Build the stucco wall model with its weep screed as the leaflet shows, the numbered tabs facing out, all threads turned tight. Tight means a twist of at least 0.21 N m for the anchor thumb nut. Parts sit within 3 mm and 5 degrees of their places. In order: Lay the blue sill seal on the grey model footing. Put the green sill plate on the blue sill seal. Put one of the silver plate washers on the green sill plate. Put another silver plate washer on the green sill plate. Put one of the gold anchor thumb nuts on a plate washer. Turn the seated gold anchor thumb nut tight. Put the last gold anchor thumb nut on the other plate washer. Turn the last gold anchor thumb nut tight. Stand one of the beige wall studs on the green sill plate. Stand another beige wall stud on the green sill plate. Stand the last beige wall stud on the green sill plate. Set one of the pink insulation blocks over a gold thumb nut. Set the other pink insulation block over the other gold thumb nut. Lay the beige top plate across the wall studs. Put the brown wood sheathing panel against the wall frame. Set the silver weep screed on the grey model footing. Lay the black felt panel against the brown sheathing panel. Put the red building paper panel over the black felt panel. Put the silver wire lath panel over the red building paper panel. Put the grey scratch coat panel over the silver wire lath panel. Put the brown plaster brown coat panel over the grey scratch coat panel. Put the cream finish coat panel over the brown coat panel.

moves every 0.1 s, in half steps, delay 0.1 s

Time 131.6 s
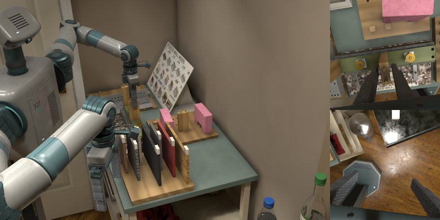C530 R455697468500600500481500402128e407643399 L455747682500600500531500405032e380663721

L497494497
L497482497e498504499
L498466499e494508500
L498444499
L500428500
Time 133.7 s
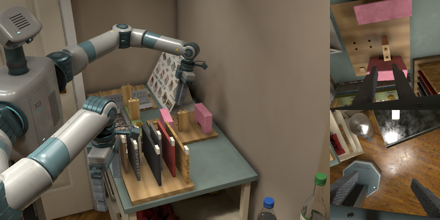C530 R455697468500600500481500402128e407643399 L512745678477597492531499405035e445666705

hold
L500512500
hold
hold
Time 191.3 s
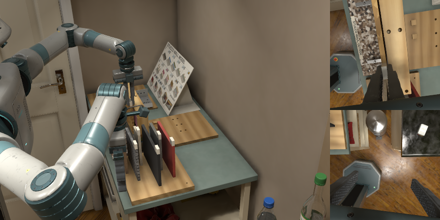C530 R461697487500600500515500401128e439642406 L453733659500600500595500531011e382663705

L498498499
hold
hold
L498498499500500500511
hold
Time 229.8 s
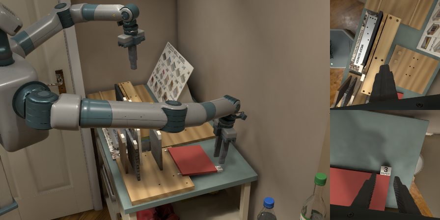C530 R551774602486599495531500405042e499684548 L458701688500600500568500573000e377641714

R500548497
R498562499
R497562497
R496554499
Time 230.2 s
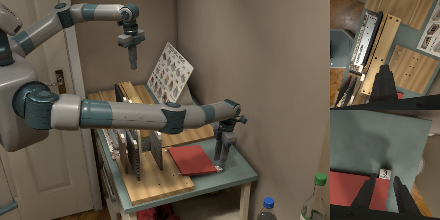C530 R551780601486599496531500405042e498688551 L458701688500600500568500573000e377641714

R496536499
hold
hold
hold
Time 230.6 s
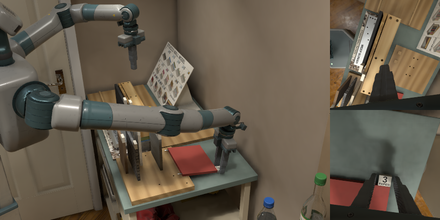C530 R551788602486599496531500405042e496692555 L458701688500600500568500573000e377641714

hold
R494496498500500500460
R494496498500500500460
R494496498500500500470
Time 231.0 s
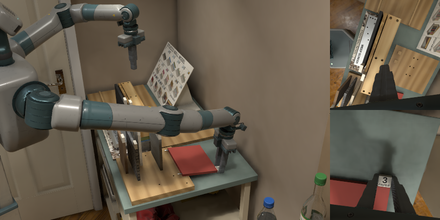C530 R552788602487599496531500405029e496692555 L458701688500600500568500573000e377641714

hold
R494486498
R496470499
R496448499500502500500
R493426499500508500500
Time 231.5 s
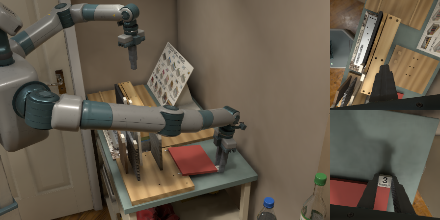C530 R552786602487599495531499405030e496692554 L458701688500600500568500573000e377641714

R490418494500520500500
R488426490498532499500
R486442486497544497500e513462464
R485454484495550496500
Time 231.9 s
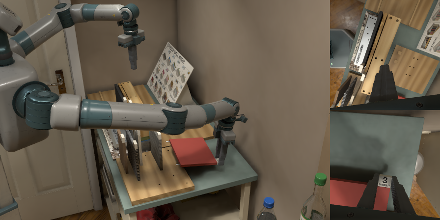C530 R551775601488599496520498402030e499685547 L458701687500600500568500573000e377641714

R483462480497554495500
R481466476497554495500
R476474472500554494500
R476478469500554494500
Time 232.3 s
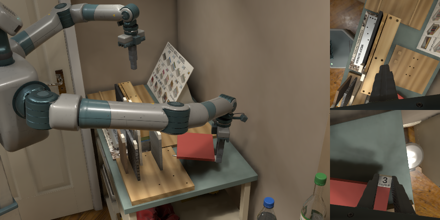C530 R549770598491600496491495400030e501680538 L458701688500600500568500573000e377641714

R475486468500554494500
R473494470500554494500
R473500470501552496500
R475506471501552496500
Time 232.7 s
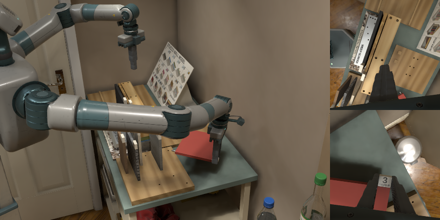C530 R546769593495600497463495407030e502677529 L458701687500600500568500573000e377641714

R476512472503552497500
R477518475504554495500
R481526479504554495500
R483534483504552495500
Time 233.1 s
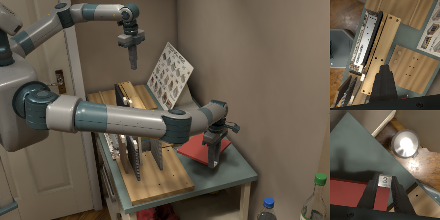C530 R543772589497600499438497422030e501677521 L458701687500600500568500573000e377641714

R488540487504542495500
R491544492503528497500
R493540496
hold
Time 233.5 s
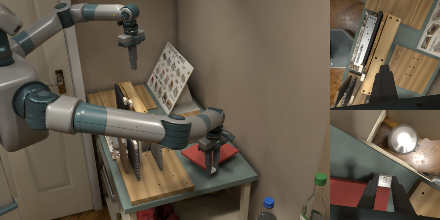C530 R542778587499600500422499437030e501680518 L458701687500600500568500573000e377641714

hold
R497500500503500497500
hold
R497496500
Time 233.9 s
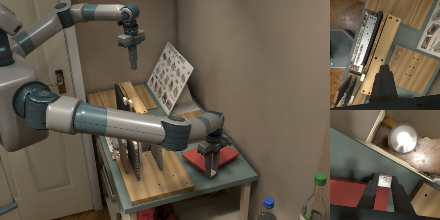C530 R542781587499600500422499438030e500682519 L458701687500600500568500573000e377641714

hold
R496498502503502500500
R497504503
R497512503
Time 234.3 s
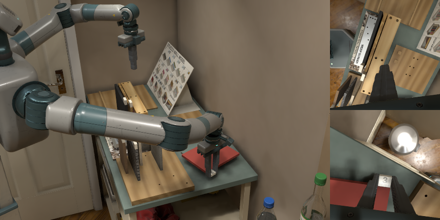C530 R542781586500600500421500438030e500682518 L458701687500600500568500573000e377641714

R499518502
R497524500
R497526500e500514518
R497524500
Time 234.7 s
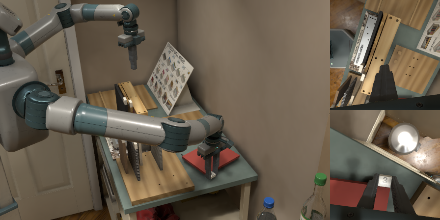C530 R542785587500600500421500439030e500683519 L458701687500600500568500573000e377641714

R497518500
R497510500503500497500
R497504500
hold
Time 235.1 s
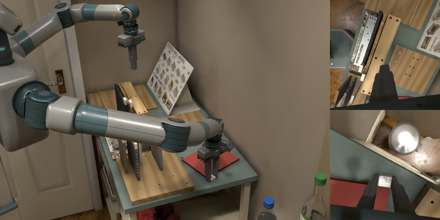C530 R542788587500600500421500439030e500685520 L458701687500600500568500573000e377641714

R497496500503500500500
hold
hold
hold
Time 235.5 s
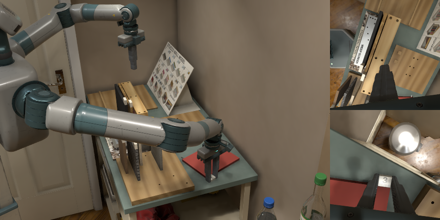C530 R542788587500600500421500439030e500685520 L458701687500600500568500573000e377641714

R497498500500500500513
hold
hold
hold
R496494502 L494498508
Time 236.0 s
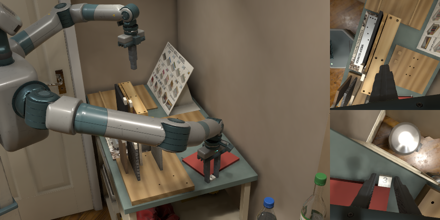C530 R542788587500600500421500439043e500685520 L458701687500600500568500573000e377641714

R496484502503500503500 L489496519
R496478502509500508500 L481494544500500500526
R496476502520500514500 L471492575
R496480499529500522500 L463490602
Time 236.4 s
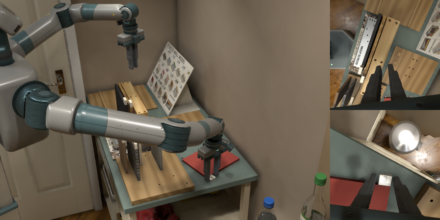C530 R542787587498600502421500439043e500684520 L457700691500600500568500573026e376641715

R496482499533502526500 L456490620
R496482502538500530500 L452492630
R496482502538500530500 L451494634
R496480502539500531500 L452496637
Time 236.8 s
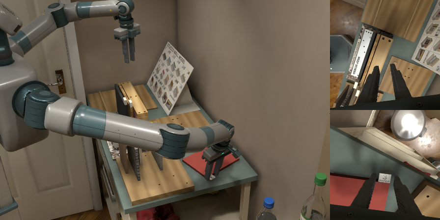C530 R541784587485597519421500439043e499686514 L451699709500600500568500573026e368642719

R496480502538500530500 L452496637
R497480500536500528500 L452496637
R497480503533500523500 L453496636
R496484502524500518500 L451496634
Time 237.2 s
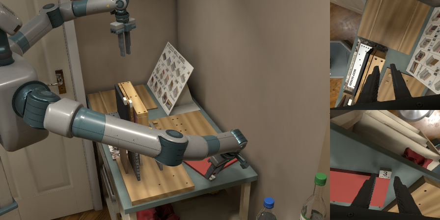C530 R541782587470588538421499439043e497691513 L444699730500600499568501573026e360644723

R496490502515500510500 L454496629
L457496613
L466496589
L476496559
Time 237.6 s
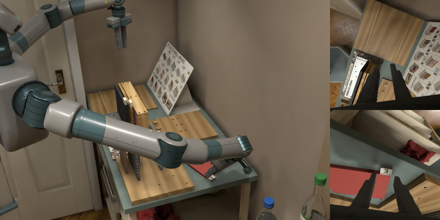C530 R541780587465582545421500439043e497695514 L438699749500600499568501573026e357645724

hold
hold
hold
L497498500
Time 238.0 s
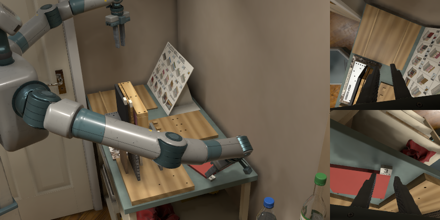C530 R541780587465582545421500439043e497695514 L436698755500600500568500573026e357645724

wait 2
R497508497
R498518496
R498532496
R498534499
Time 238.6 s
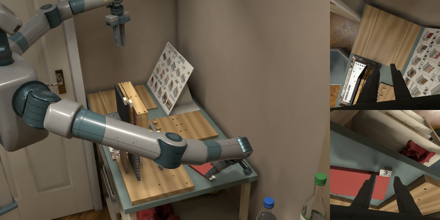C530 R541782587465582545421500439043e497695515 L436698755500600500568500573026e357645724

R497528500
hold
hold
hold
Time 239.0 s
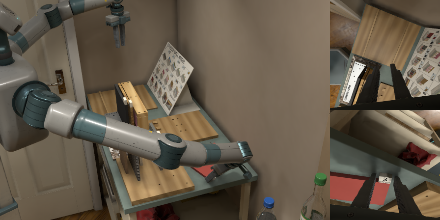C530 R541787587465582545421500439043e496698517 L436698755500600500568500573026e357645724

R497496500500502500460
R497496500500502500460
R497496500500502500466
hold
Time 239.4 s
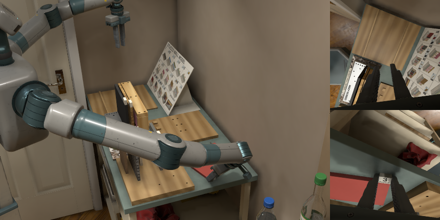C530 R541787587465582545421500439030e496698517 L436698755500600500568500573026e357645724

R497494500
R498482499
R497462500500500500500
R494432500498498496500
R493404502494496492500
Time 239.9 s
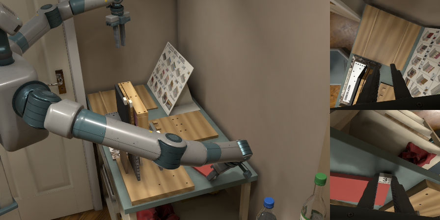C530 R541784587465583544421499439030e496697516 L436698755500600500568500573026e357645724

R489382504485494484500
R484370507477490478500e517404467
R480368512471488473500
R477370515468484470500
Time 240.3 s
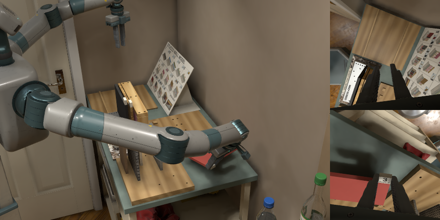C530 R540768588471589535423500437030e498686509 L436698755500600500568500573026e357645724

R476374516469482468500
R474380518471480470500
R477396515478482476500
R482420511484484481500
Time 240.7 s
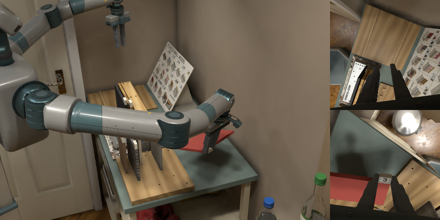C530 R537749590484598515429500430030e500672509 L436698755500600500568500573026e357645724

R488450505
R492474504
hold
R497494500
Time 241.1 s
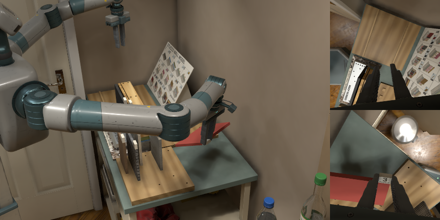C530 R535742591490599509433500426030e501666510 L436698755500600500568500573026e357645724

hold
hold
R493480502500496497500
R488460508496492492500
R480426517490482484500
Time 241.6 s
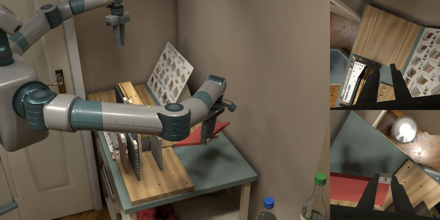C530 R535741591490599508433500425030e501666510 L436698755500600500568500573026e357645724

R470396527487474478500
R462372536485468474500e505426549
R455362543485462471500
R449360551486460473500
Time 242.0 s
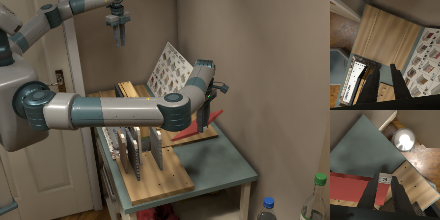C530 R530723596503600499446500416030e501655516 L436698755500600500568500573026e357645724

R442364556489458475500
R436370563491456477500
R429376571493456478500
R425382578495456478500
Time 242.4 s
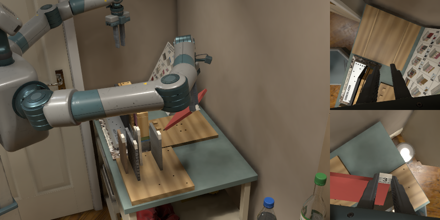C530 R523706604515599495464500407030e501647522 L436698755500600500568500573026e357645724

R419390583497456479500
R412398588498458480500
R408406590500458482500e477434588
R401414592500460482500
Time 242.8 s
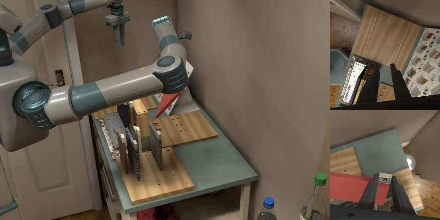C530 R511689617528596497487500401030e499636533 L436698755500600500568500573026e357645724

R397420593501462480500
R390430593503464479500e459428594
R385438592505468478500e449420593
R381446591505470478500e442422595
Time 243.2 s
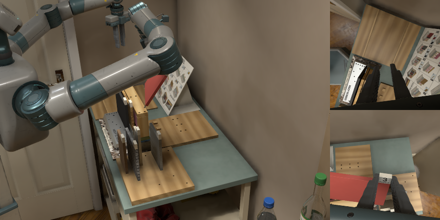C530 R496678632538592503507500400030e495626547 L436698755500600500568500573026e357645724

R376454587507474477500e440434601
R375462585506476474500e436446609
R372470583508478472500e431454612
R369478580509482471500e418452614
